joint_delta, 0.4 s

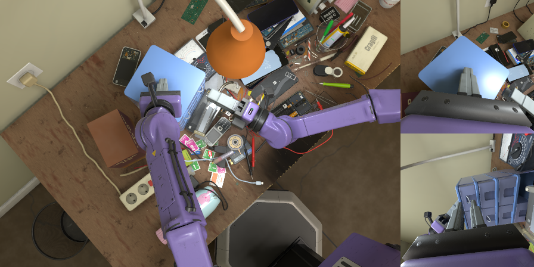R joints 71 54 72 108 144 -57 -127, 605 -153 179, 94 33 0, 0 0 -100, 19. L joints 117 -21 11 56 38 -25 143, 708 -69 220, 52 -43 -74, -64 -77 0, 0. Torso joints 742. Camera 484 6 1073, 8 -7 -99, -67 -74 0

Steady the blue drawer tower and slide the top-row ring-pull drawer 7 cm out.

R508453504437507521508500 L487496492487499491509500
